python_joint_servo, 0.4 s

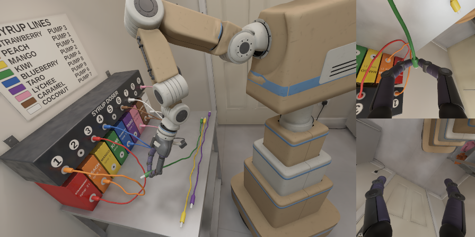R joints -15 138 25 135 -55 32 73, 271 -345 285, 0 0 -100, 0 100 0, 126, tips 0 -74 146, 0 74 147. L joints -4 124 -119 131 36 -37 78, -89 670 164, -10 59 -80, -99 -16 0, 8, tips 0 12 145, 0 -13 146. Torso joints 539. Base. Camera -477 569 609, 82 -8 -57, -25 -94 -22
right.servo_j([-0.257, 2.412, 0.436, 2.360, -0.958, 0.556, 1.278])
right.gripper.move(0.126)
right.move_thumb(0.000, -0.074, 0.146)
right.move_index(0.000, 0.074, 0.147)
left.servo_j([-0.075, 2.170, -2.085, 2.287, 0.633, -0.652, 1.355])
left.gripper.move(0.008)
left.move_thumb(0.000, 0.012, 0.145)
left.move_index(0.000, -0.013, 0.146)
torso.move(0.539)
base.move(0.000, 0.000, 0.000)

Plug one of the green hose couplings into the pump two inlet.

left.servo_j([-0.073, 2.330, -2.140, 2.096, 0.781, -0.277, 1.169])
left.gripper.move(0.000)
left.move_thumb(0.000, -0.017, 0.127)
left.move_index(0.000, 0.028, 0.118)
